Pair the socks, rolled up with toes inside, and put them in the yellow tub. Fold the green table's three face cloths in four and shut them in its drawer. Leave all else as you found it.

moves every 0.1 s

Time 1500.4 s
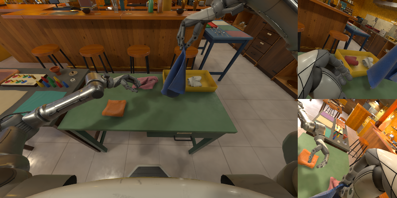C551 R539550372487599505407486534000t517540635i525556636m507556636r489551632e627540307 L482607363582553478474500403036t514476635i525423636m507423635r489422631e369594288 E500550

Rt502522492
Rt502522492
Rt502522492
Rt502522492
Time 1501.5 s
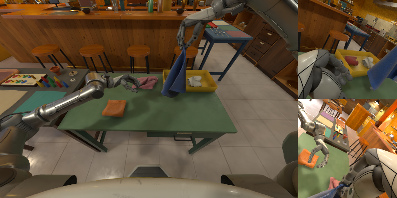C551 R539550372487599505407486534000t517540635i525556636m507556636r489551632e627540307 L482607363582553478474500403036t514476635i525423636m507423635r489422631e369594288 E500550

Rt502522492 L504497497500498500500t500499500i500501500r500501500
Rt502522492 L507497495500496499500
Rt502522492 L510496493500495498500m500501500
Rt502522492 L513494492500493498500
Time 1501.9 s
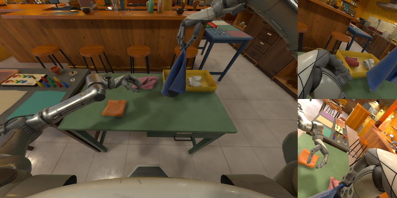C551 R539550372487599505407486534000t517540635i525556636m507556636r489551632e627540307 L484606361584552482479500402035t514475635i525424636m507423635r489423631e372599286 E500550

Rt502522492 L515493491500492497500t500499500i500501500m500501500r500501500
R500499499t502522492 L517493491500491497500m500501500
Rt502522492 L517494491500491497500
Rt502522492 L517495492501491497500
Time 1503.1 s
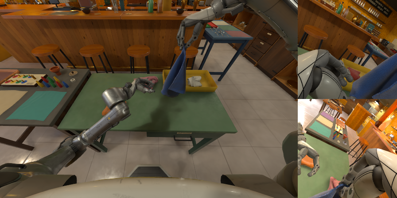C551 R539550372487599505407486534000t517540635i525556636m507556636r489551632e626540307 L505600355590542516518501402029t515472635i525427636m506427635r489426631e407633278 E500550

Rt502522492 L517498496500491497500e535514493
Rt502522492 L517499497500492497500e532511494
Rt502522492 L518499497501493497500
Rt502522492 L518500498501495497500
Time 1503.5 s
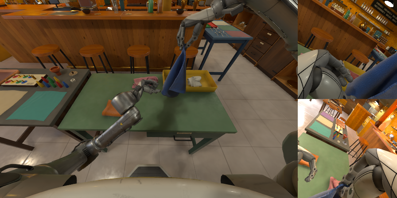C551 R539551372487599505407486534000t517540635i525556636m507556636r489551632e626540307 L512600355589538527529500404028t515471635i525427636m506427635r489427631e421639275 E500550

Rt502522492 L517500499501496497500e520504499
Rt502522492 L517500499501496497500e510500505
Rt502522492 L517501499501497497500e506497509
Rt502522492 L517501499501497497500e504496511
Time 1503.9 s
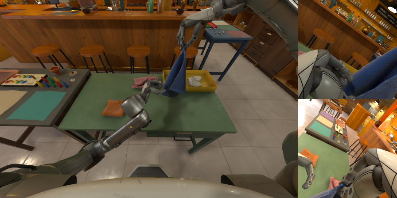C551 R539551372487599505407486534000t517540635i525556636m507556636r489551632e626540307 L520600355588534532534500406028t515471635i525427636m506427635r489427631e428639276 E500550

Rt502522492 L517501500501497497500e504495512
Rt502522492 L517500500e503493514
Rt502522492 L517501499500499499500e501491517
Rt502522492 L516501499e500490520
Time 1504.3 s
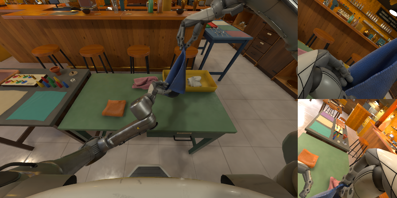C551 R539551372487599505407486534000t517540635i525556636m507556636r489551632e626540307 L527601355588531535537500407028t515471635i525427636m506427635r489427631e429637281 E500550

Rt502522492 L516502499e499489521
Rt502522492 L515501499e501490519
Rt502522492 L513500499e502491515
Rt502522492 L510500499e504494510
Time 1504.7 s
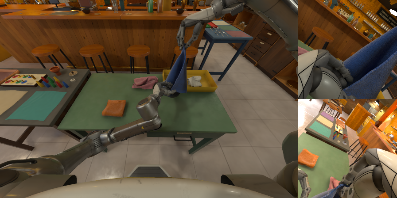C551 R539551372487599505407486534000t517540635i525556636m507556636r489551632e626540307 L534602355588531536538500407028t515471635i525427636m506427635r489427631e430633288 E500550

Rt502522492 L507500499
Rt502522492 L504500499
Rt502522492
Rt502522492
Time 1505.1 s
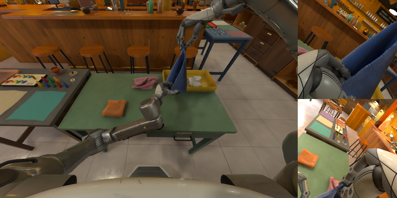C551 R539551372487599505407486534000t517540635i525556636m507556636r489551632e626540307 L536602355588531536537500407028t515471635i525427636m506427635r489427631e431633289 E500550

Rt502522492
Rt502522492
Rt502522492
Rt502522492
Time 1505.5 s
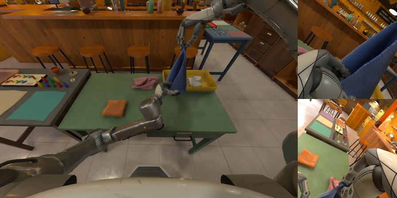C551 R539551372487599505407486534000t517540635i525556636m507556636r489551632e626540307 L536602355588531535537500407028t515471635i525427636m506427635r489427631e431633289 E500550

Rt502522492 L498498499
Rt502522492
Rt502522492 L498499499
Rt502522492
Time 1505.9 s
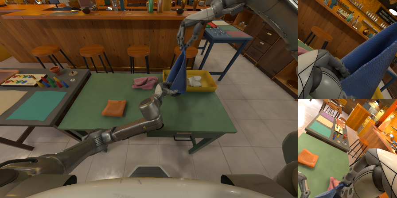C551 R539551372487599505407486534000t517540635i525556636m507556636r489551632e626540307 L536602355588531535537500407028t515471635i525427636m506427635r489427631e431633289 E500550

Rt502522492
Rt502522492
Rt502522492
Rt502522492
Rt502522492
Rt502522492
Rt502522492 Lt500498500i500502500m500501500r500501500
Rt502522492 Li500501500r500504500
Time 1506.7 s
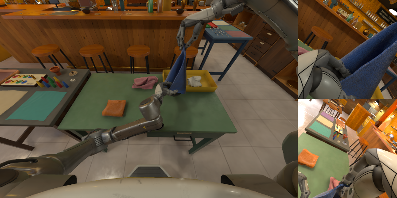C551 R539551372487599505407486534000t517540635i525556636m507556636r489551632e626540307 L536602355588531535537500407026t515470635i525428636m506427635r489427631e431633289 E500550

Rt502522492 L498499499501501500500t501493498i500504499m500502499r500506500
Rt502522492 L498499500t501497500i500503500m500502500r500502500
Rt502522492 L498499500500501500500t501496500i500505500m500505500r500503500
Rt502522492 L499499500500501500500i500504500r500504500
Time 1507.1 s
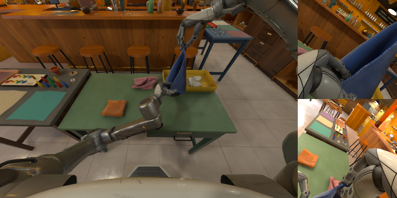C551 R539551372487599505407486534000t517540635i525556636m507556636r489551632e626540307 L535602356589531534536500407018t516466634i525432635m506431635r489432631e430632289 E500550

Rt502522492 Lt501496500i500505500m500505500r500505500
Rt502522492 L498499500500501500500t501496500i500505500m500505500r500505500
Rt502522492 Lt501496500i500505500m500505500r500504500
Rt502522492 L498499500500501500500t501496500i500505500m500505500r500505500
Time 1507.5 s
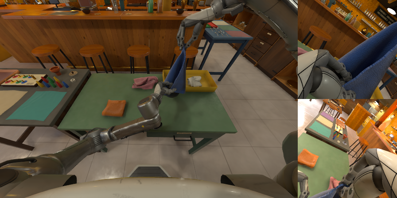C551 R539551372487599505407486534000t517540635i525556636m507556636r489551632e626540307 L535602356589531533535500406007t517461634i525438635m506437635r489438631e429632290 E500550

Rt502522492 Lt501496500i500505500m500505500r500505500
Rt502522492 L498499499500501500500t501496500i500505500m500505500r500505500
Rt502522492 Lt501496500i500506500m500505500r500505500
Rt502522492 Lt501495500i500506499m500505500r500505500
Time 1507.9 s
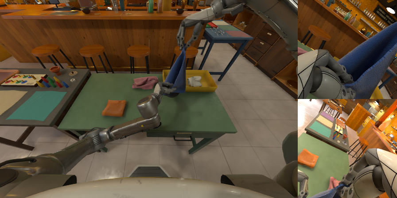C551 R539551372487599505407486534000t517540635i525556636m507556636r489551632e626540307 L535602356589531532534500406000t517459635i526443637m506443636r489445632e428632290 E500550

Rt502522492 Lt501494500i499507498m500505500r500505500
Rt502522492 Lt500497499m500506499
Rt502522492 Lt501490497i498507498m500504498
Rt502522492 Lt502483494i497511496m499505497
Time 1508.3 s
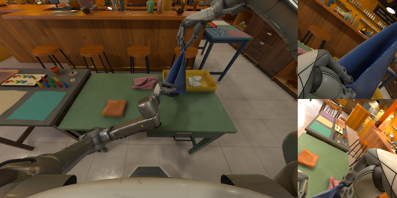C551 R539551372487599505407486534000t517540635i525556636m507556636r489551632e626540307 L535602356589531532534500406000t517460636i526445636m507445636r489449632e428632290 E500550

Rt502522492 Lt503476492i496513495m499506496
Rt502522492 Lt503476492
Rt502522492 Lt503477492
Rt502522492 Lt503477492
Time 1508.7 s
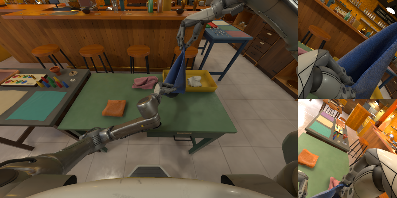C551 R539551372487599505407486534000t517540635i525556636m507556636r489551632e626540307 L535602356589531532534500406000t517459636i525445636m506445636r489449632e428632290 E500550

Rt502522492 Lt503477492
Rt502522492 Lt503477492
Rt502522492 Lt503477492
Rt502522492 Lt503477492
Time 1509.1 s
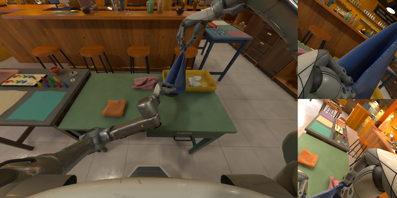C551 R539551372487599505407486534000t517540635i525556636m507556636r489551632e626540307 L535602356589531532534500406000t517459636i525445636m506445636r489449632e428632290 E500550

Rt502522492 Lt503477492
Rt502522492 Lt503477491m500506497
Rt502522492 Lt503477491
Rt502522492 Lt503477492
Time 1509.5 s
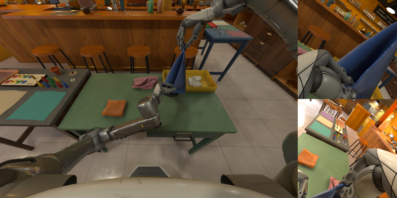C551 R539551372487599505407486534000t517540635i525556636m507556636r489551632e626540307 L535602356589531532534500406000t517459636i525445636m506445636r489449632e428632290 E500550

Rt502522492 Lt503477492
Rt502522492 Lt503477492
Rt502522492 Lt503477492
Rt502522492 Lt503477492
Rt502522492 Lt503477492
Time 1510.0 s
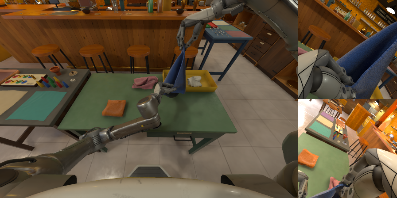C551 R539551372487599505407486534000t517540635i525556636m507556636r489551632e626540307 L535602356589531532534500406000t517459636i525445636m506445636r489449632e428632290 E500550

Rt502522492 Lt503477492
Rt502522492 Lt503477492
Rt502522492 Lt503477492
Rt502522492 Lt503477492
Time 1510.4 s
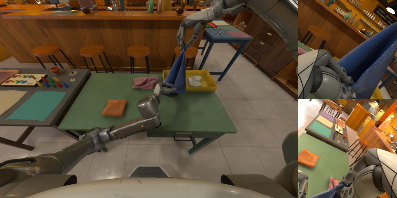C551 R539551372487599505407486534000t517540635i525556636m507556636r489551632e626540307 L535602356589531532534500406000t517459636i525445636m506445636r489449632e428632290 E500550

Rt502522492 Lt503477492
Rt502522492 Lt503477492
Rt502522492 Lt503477492
R498499499500501500500t502522492 L496499500500501501500t503477492
R498499499500503500500t502522492 L493498500500501503500t503477492
R497499500501505501500t502522492 L488497501500502506500t503477492
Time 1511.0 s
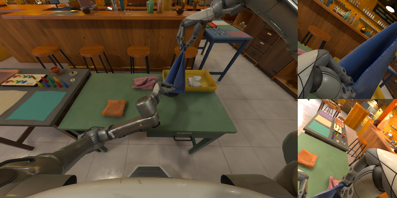C551 R539551372487599505408486537000t517540635i525556636m507556636r489551632e626540307 L533602356589534531533501406000t517459636i525445636m507445636r489449632e427631291 E500550

R497499501501507501500t502522492 L485497502500503508500t503477492
R497499501500509501500t502522492 L481496503499505510500t503477492e474479521
R497500501500510500500t502522492e502496497 L478496503499506512500t503477492e470474523
R496500501501511501500t502522492 L476495504499506512500t503477491e470472522
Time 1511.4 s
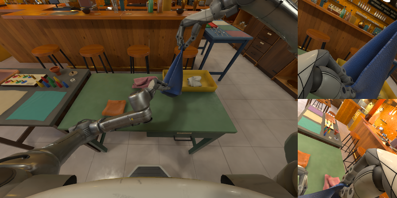C551 R538551374486599507414485548000t517540635i525556636m507556636r489551632e627539306 L525601358584547525526505404000t517459636i525445636m506445636r489449632e417623298 E500550

R496500501501511501500t502522492 L476495504499505512500t503477491e472472519
R497500501501511501500t502522492 L477494504499504512500t503477491i497513495e475472517
R497501501501510500500t502522492 L478494504500503511500t503476491e477474514
R497502501501509500500t502522492 L478493505500503510500t503476491
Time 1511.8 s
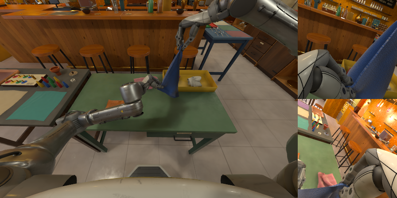C551 R537552375487599510422483561000t517540635i525556636m507556636r489551632e629539305 L516600360577560520520507402000t517459636i525445636m506446636r489449632e406613304 E500550

R497502501501508501500t502522492 L477492504500503510500t503476491
R497502501501509501500t502522492 L477492504500503510500t503476491
R497503500501509501500t502522492 L478492504500503510500t503476491
R497503500501509500500t502522492 L479491505500502510500t503476491
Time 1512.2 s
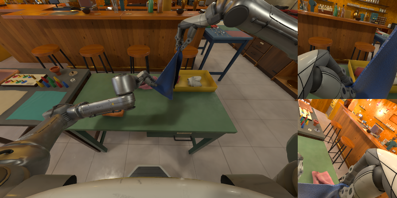C551 R537553376487598513431481570000t517540635i525556636m507556636r489551632e629539304 L507597362569571517514510402000t517459636i525445636m506446636r489449632e398603308 E500550

R497503501501508500500t502522492 L479490506501502511500t503476491
R497503501500508501500t502522492 L479490506501502510500t503476491e483471508
R497504500501509501500t502522492 L480489506501502510500t503476491
R497505500501509500500t502522492 L480488505501501510500t503476491
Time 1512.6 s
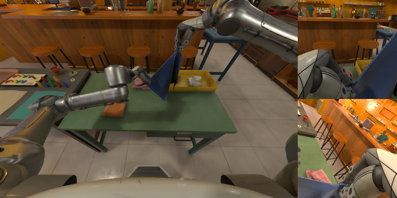C551 R536555377488598516440480578000t517540635i525556636m507556636r489551632e629540305 L498594365558580517510513401000t517459636i525445636m506446636r489449632e391591311 E500550

R498505501501509500500t502522492 L481487506501501510500t503476491
R498505501501508500500t502522492 L481487507501501509500t503476491
R497506501501508500500t502522492 L482487507501501510500t503476491
R497507501501509501500t502522492 L482486507501501510500t503476491
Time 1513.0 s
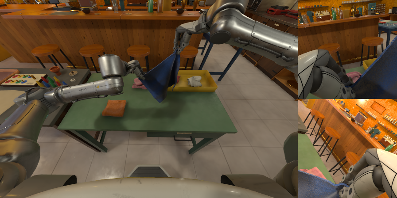C551 R535558378490598518450479584000t517540635i525556636m507556636r489551632e627542306 L490589368547587517507516401000t517459636i525445636m506446636r489449632e387581313 E500550

R497508501501510501500t502522492 L483486508501501511500t503476491
R497509501501511500500t502522492 L483485509502500512500t503476491
R497511501501512500500t502522492 L484483510502500513500t503476491
R496513501501512500500t502522492 L485483511502499513500t503476491e500471508
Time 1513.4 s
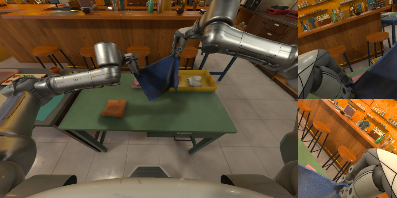C551 R534562379492597521465478591000t517541635i525556636m507556636r489551632e625545309 L483583372531593519504518402000t517459636i525445636m506446636r489449632e385571316 E500550

R496515502502512500500t502522492 L486485511502499513500t503476491
R496516502502512500500t502522492 L489489510503499514500t503476491
R496517502501512500500t502521492 L491493510503499514500t503476491
R496517502501512500500t502521492e487511511 L493495509503498514500t503476491
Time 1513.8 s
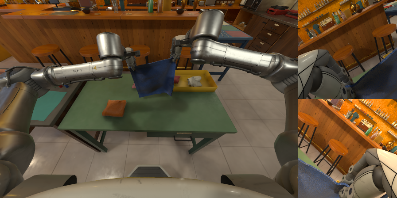C551 R533570380495597524481476595000t517541635i525556636m507556636r489551632e621550313 L477580377513597522501523403000t517460636i525445636m506446636r489449632e387561319 E500550

R497519502501513500500t502521492e489512509 L494496509502497513500t503476491
R497519501502512500500t502521492e488514509 L496497508502498512500t503476491
R497517501501510500500t502521492e489514508 L497498507502498511500t503476491
R498513500501507500500t502521492e491511506 L498498505502498508500t503476491
